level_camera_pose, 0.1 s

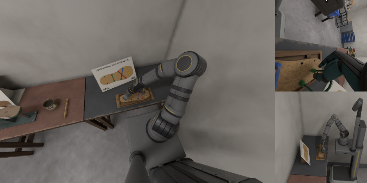R -90 673 352, -18 88 43, -71 19 -68, 10, tips 13 23 105, 13 55 105, 6 37 62. Base. Camera 740, 0 86 51, 100 0 0
R477668338482588543429519432010t500500500i500500500m500500500 B500500500

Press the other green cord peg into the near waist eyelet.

R477670339482588544429520432010m500500499
